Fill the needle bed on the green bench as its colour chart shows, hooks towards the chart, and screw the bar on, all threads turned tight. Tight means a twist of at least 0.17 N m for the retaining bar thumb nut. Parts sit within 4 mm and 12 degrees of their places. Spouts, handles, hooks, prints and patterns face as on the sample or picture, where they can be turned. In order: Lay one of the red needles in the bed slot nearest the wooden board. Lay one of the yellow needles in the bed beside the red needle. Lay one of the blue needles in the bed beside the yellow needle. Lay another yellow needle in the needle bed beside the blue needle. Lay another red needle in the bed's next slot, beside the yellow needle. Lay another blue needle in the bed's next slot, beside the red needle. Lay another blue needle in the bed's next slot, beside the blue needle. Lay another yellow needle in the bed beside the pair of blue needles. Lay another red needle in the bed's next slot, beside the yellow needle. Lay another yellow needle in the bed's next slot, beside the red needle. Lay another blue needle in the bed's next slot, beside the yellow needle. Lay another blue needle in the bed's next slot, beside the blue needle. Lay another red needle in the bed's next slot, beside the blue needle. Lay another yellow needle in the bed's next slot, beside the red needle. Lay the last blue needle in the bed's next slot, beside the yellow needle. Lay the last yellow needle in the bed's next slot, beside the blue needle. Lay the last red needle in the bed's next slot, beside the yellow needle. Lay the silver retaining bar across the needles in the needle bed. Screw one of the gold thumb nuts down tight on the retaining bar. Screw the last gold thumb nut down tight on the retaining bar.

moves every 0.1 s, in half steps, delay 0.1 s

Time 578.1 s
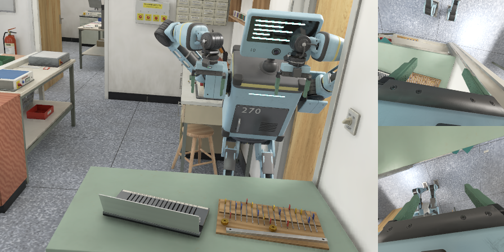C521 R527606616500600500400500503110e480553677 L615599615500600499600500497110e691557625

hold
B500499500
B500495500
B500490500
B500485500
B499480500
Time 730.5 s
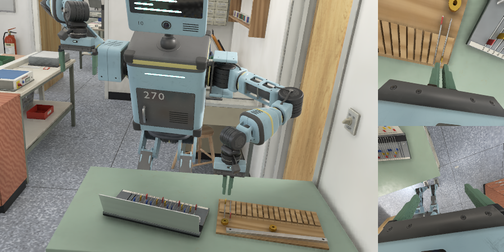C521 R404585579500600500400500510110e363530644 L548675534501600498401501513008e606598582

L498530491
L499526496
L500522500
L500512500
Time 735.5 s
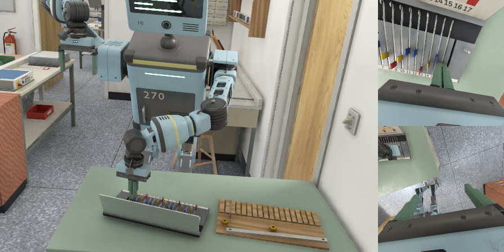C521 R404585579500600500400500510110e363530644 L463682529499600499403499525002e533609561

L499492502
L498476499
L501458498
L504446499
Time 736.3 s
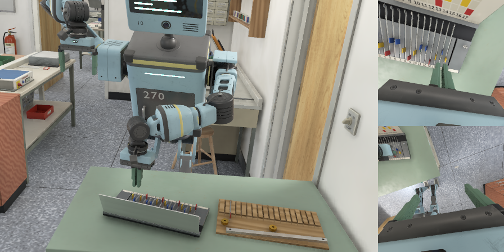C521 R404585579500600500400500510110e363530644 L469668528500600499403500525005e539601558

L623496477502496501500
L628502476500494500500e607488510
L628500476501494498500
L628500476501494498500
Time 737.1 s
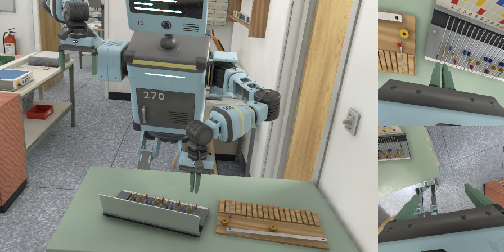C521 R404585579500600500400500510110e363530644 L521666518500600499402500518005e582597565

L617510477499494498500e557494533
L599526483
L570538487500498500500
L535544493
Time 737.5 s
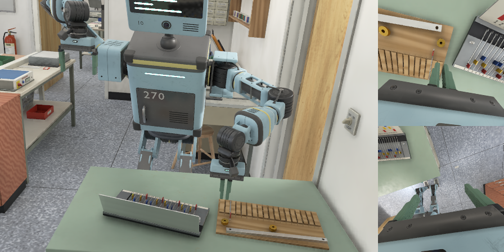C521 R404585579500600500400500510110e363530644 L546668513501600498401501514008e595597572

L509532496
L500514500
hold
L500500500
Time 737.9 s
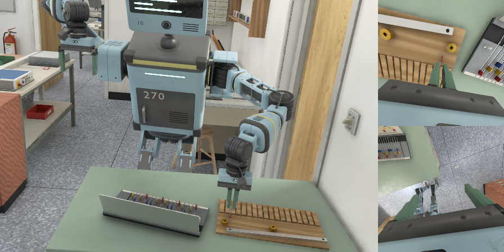C521 R404585579500600500400500510110e363530644 L550675513501600498401501513008e595600573

hold
L499506498
L498514493
L498520493
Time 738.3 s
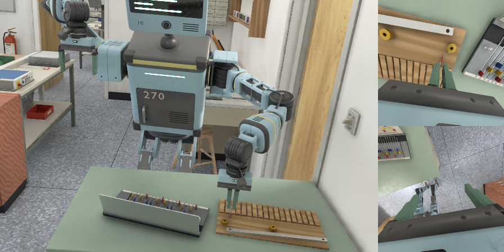C521 R404585579500600500400500510110e363530644 L550676512501600498401501513008e595600573

L500524494
L501526496
L501524498
L500516500
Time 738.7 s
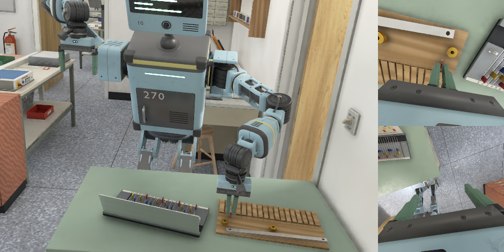C521 R404585579500600500400500510110e363530644 L550681511501600498401501513008e593603572

hold
L500502500500498500492
hold
hold
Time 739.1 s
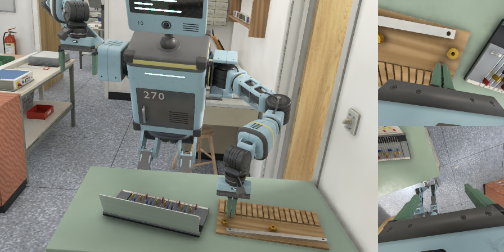C521 R404585579500600500400500510110e363530644 L550682511500600498401501512002e593603572

hold
L500492500
L500476500
L498458499500502500500
L496446501500504500500
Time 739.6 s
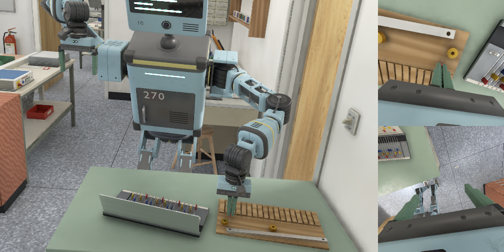C521 R404585579500600500400500510110e363530644 L550680511501600498401501512002e593603572

L482444503500518500500
L462448510500540500500
L444460515502558501500
L433478516502568501500e476486483
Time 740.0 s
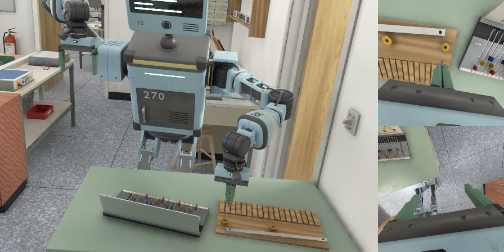C521 R404585579500600500400500510110e363530644 L546669512500600498404501527002e594598572

L431494516502572501500e467492478
L429500517502574501500e464498479
L429500517502574501500e464500481
L428502519500574500500e462502481
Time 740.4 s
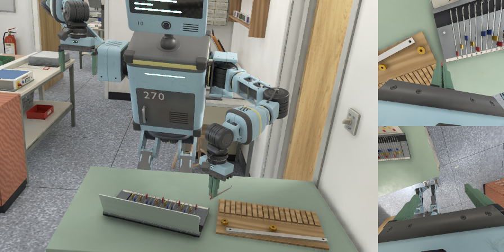C521 R404585579500600500400500510110e363530644 L532666515500600499430501572002e588596568

L428500519500574500500e458500480
L430500517500574500500
L430500517502574501500
L430500517502574501500
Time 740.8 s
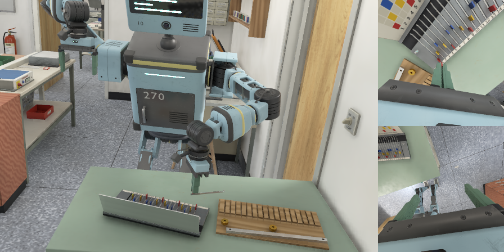C521 R404585579500600500400500510110e363530644 L516666519500600499479501598002e579596563

L430500517500574500500
L430500517500576500500
L429500517500574500500
L429500517500574500500
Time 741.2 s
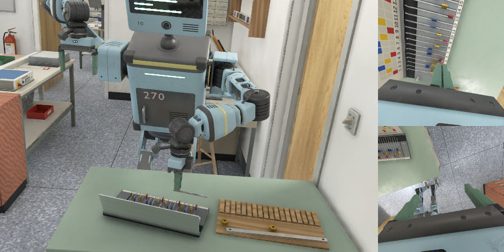C521 R404585579500600500400500510110e363530644 L501666523500600499534501594002e568597560

L430500517500574500500
L430500517499574502500
L429500517499574502500
L429500517500576500500e438494497
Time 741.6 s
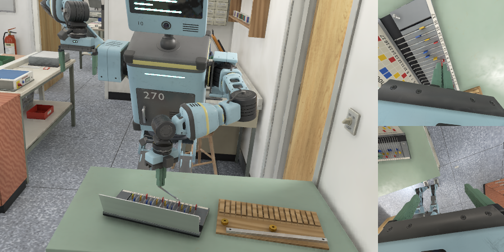C521 R404585579500600500400500510110e363530644 L486666527499600499578501562002e556598558

L429498517498576499500
L429498517498574501500
L433510516499570502500
L439528516500566500500
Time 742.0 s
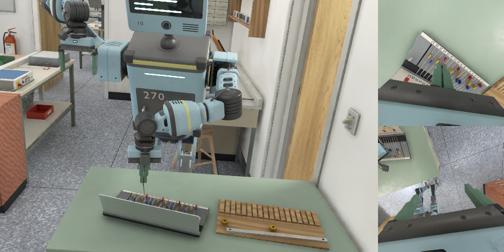C521 R404585579500600500400500510110e363530644 L470666531499600499599501511002e543597557

L455540512500550500500
L476542505500526500500
L493532502499508502500
hold
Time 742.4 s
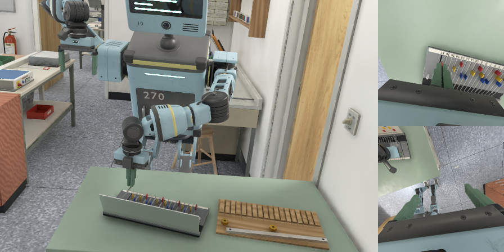C521 R404586579500600500400500510110e363530644 L460673533499600500597501476002e533602559

hold
L500500500
hold
L501504498498500499500
L499512496496500501500
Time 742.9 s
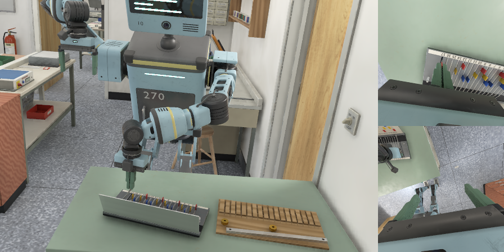C521 R404585579500600500400500510110e363530644 L460675533498600499597502475002e533603559

L499518498494500500500
L501518498493500502500
L499516498
L501516498498500501500
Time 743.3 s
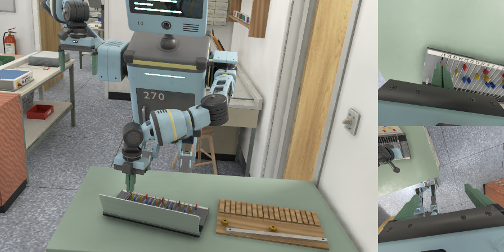C521 R404585579500600500400500510110e363530644 L460678533497600495597501475002e533604560

L501514504
L502510509
L502506509502500499500
L501504504505500497500
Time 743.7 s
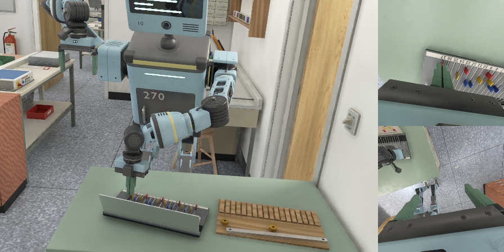C521 R404585579500600500400500510110e363530644 L460681533497600494597502475002e533606560

L501506502507500498500
L501506502507500498500
hold
L499506502
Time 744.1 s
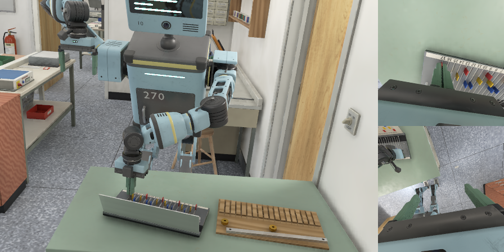C521 R404585579500600500400500510110e363530644 L461681534498600498597501475002e532606560

hold
L501506502502500501500
hold
hold
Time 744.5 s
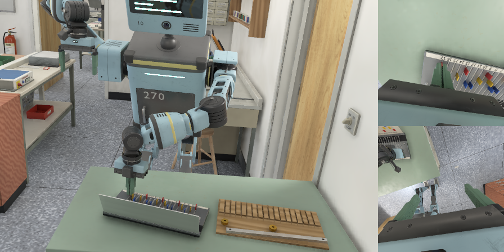C521 R404585579500600500400500510110e363530644 L461681534498600498597501475002e532606560

L501506502501500498510
L499506502501500498506
L500496500
L500476500
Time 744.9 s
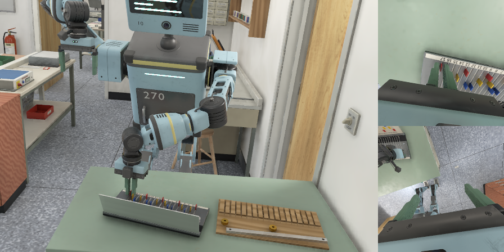C521 R404586579500600500400500510110e363530644 L461682534499600499597501475011e531607560

L500458500
L498444499
L502434499
L507430496500496500500
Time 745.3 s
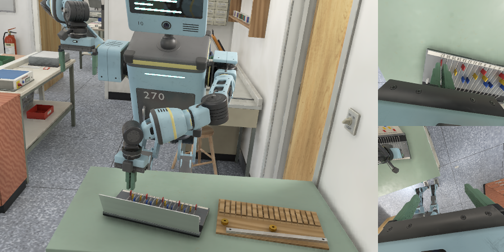C521 R404585579500600500400500510110e363530644 L461674534499600499597501475005e533603559

L521430493500488500500
L539432488500476500500
L564444479502460501500
L592462470502444499500
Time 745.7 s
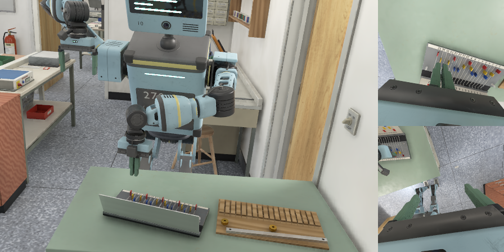C521 R404585579500600500400500510110e363530644 L465659532499600498599501484005e539594558

L607480466501434498500
L612488466500432500500
L614490464500430500500e590486511
L614490464501430498500e585484516
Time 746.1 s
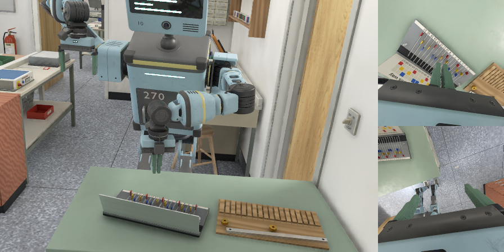C521 R404585579500600500400500510110e363530644 L487653526499600499596501529005e558591558

L607490466502434499500
L600494470502440499500
L580492475500450500500
L555496482500466500500
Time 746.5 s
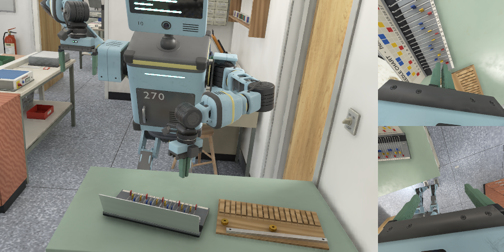C521 R404585579500600500400500510110e363530644 L510651518500600499570501571005e574589561

L532498490500480500500
L514500496
L502500499
hold
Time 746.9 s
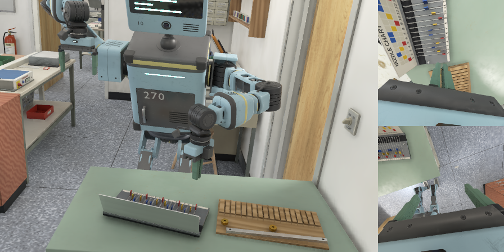C521 R404585579500600500400500510110e363530644 L518651516499600499557501582005e579589563

hold
B499501496
B498504484
B496509466
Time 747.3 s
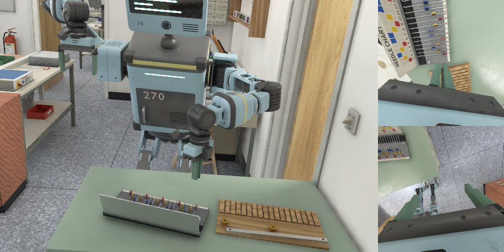C521 R403586579500600500401500511110e363530645 L517651516500600500558501582005e579589563

B494513450
B492516439
B492518435
B492518435
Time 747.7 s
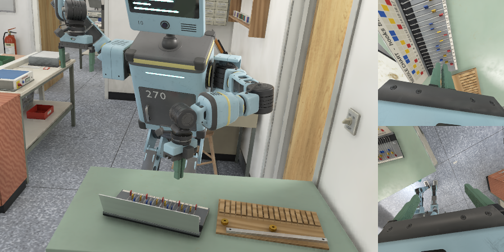C521 R398585595500600500403500526110e367530663 L500651515500600500570501572005e570589553

B493516441
B494512452
B496508468
B498503486
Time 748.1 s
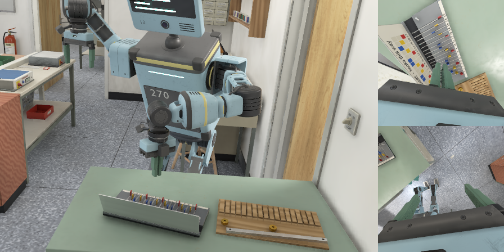C521 R395585613500600500409500541110e376531686 L483651516499600500580501560005e557589543

hold
hold
hold
hold
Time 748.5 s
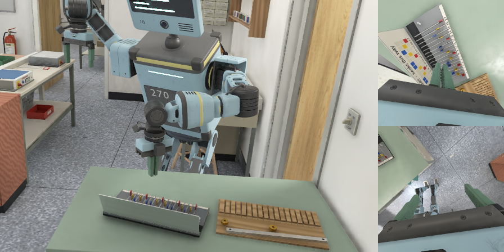C521 R394586614500600500409500542110e378530689 L481651517500600500581501559005e555589541

hold
L500484500
L500468500
L501452498
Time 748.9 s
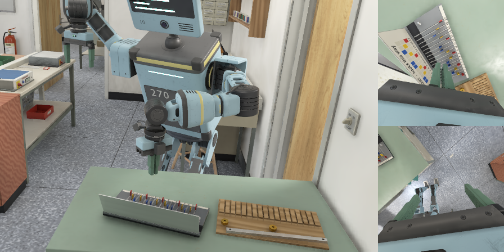C521 R394585614500600500409500542110e378530689 L481648517499600500581501559005e555588541

L507446498500498500500
L529444492500492500500
L554450484500484500505
L586468475500476500500
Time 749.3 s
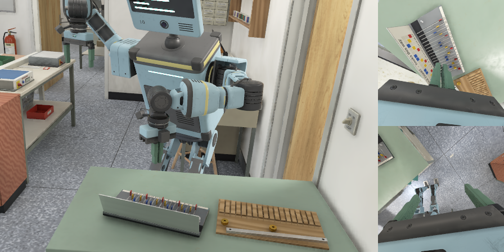C521 R394586614500600500409500542110e378530689 L486637516499600499579501562005e558583542

L607488468500468500505
L620498466500466500500
L620500466500466500504e588500527
L620500466500466500500e584498533
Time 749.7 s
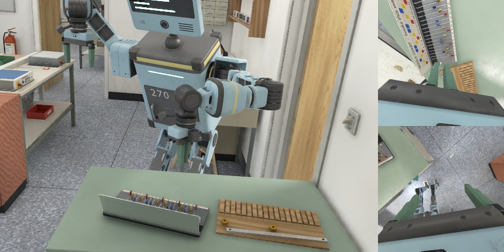C521 R394585614500600500409500542110e378530689 L509634509499600499563501578016e575583545

L618500465498464499503e577504535
L618504465498466499500e569508534
L616508465500466500500e559504534
L609516469500468500500e548510528
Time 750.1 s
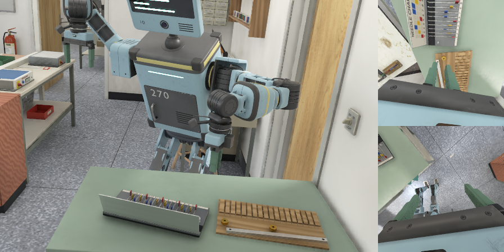C521 R394586614500600500409500542110e378531689 L534635501499600498540502591019e592583552

L602524471498472499504e544512529
L592542476501474498500
L579546477498478499500
L564560481498482499500
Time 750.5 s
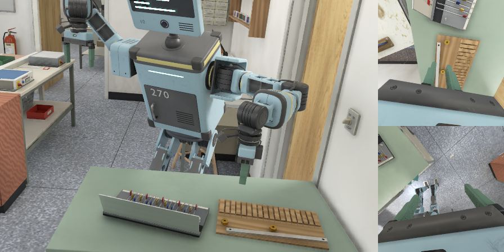C521 R394585614500600500409500542110e378530689 L555641495499600498520502598023e601586559

L552562484498486499500
L539564488501488498500
L529566494501492498503
L518566497500496500500
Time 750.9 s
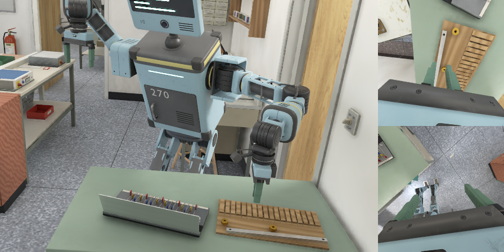C521 R394585614500600500409500542110e378530689 L566655492500600498510502599023e604590561

L513562498500496500500
L507558498
L502556499
L501548498
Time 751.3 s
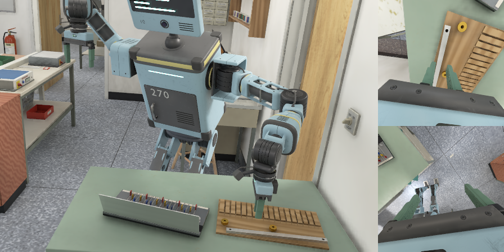C521 R394585614500600500409500542110e378530689 L568670492500600498508502600026e602595560

L500538500
L502520501
hold
L500500500
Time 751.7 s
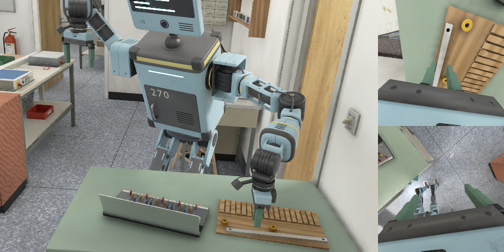C521 R394585614500600500409500542110e378530689 L568675492500600498508502600026e601597559

hold
L500502500
L498512499e498496499
L496524501499498502500
L496532499
L498536499500498500500
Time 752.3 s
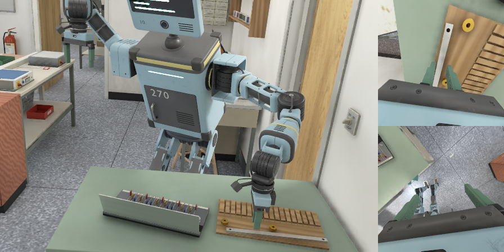C521 R394586614500600500409500542110e378531689 L568677492500600498507502600026e601597558

L500534500
L500526500
L500514500
L500504500500500500474
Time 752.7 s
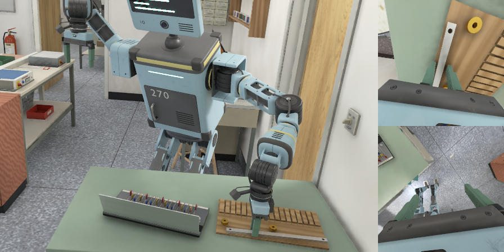C521 R394585614500600500409500542110e378531689 L568684491500600498506502600026e599600557

hold
hold
hold
L500498500
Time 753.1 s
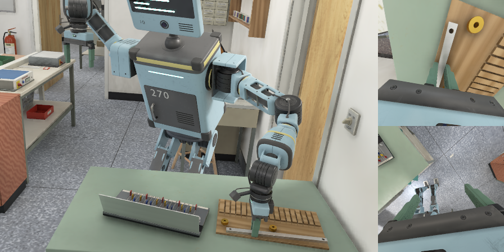C521 R394585614500600500409500542110e378531689 L568685491500600498506502600016e598600557

L498484499
L498466499
L498450499
L493442502
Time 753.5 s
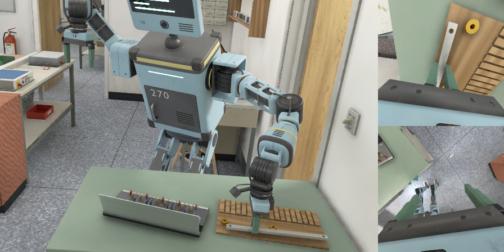C521 R394585614500600500409500542110e378531689 L567680491499600498506502600016e599599558

L473440507500502500500
L444444513500504500500
L413462521501504498500
L388484526502506499500e460490472
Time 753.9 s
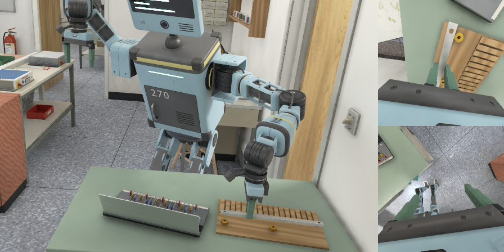C521 R394585614500600500409500542110e378531689 L559668494499600497508503600016e601595558

L376496527500508500500e449494467
L373500528500508500500e440500464
L373502530500508500500e435504465
L375500529500508500500e427504464
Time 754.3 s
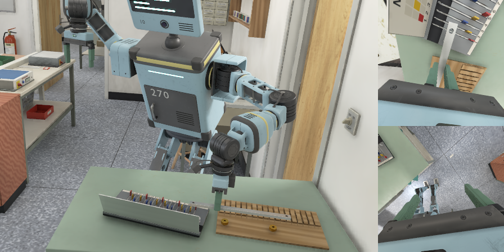C521 R394585614500600500409500542110e378530689 L533668500499600498513502599016e591594552

L375498529500506500500e420504467
L373498528500506500500e415504471
L375500529500508500500e409504476
L375498529500508500500e404504481
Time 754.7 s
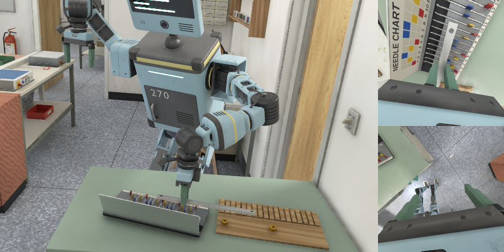C521 R394585614500600500409500542110e378531689 L506668506499600498518502598016e574595545

L375500529500508500500e398506485
L377502529500506500500e396508491
L388510526500506500500e402512499
L408522522500506500500e413518506
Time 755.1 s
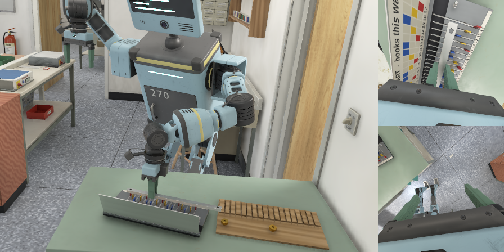C521 R394586614500600500409500542110e378531689 L479668512499600499523501597016e552596541

L447532512
L480534505
L498524501
hold
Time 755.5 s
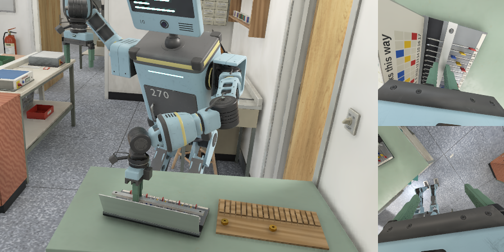C521 R394586614500600500409500542110e378530689 L469675515499600500525501597016e540600543

hold
hold
L500504500
L500510500
L500512500
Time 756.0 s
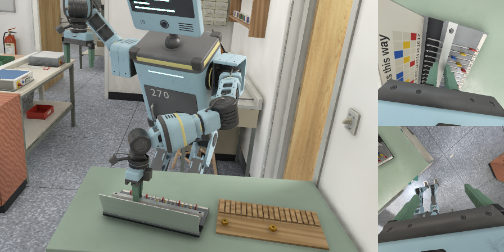C521 R394585614500600500409500542110e378530689 L469675514499600499525501597016e539601543

L500510500
L500508500
L500508500
L500508500
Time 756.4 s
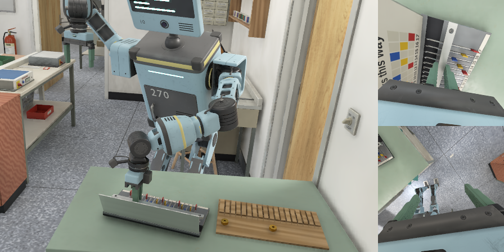C521 R394585614500600500409500542110e378530689 L469678514499600499525501597016e539602543

L500508500
L500506500
hold
hold
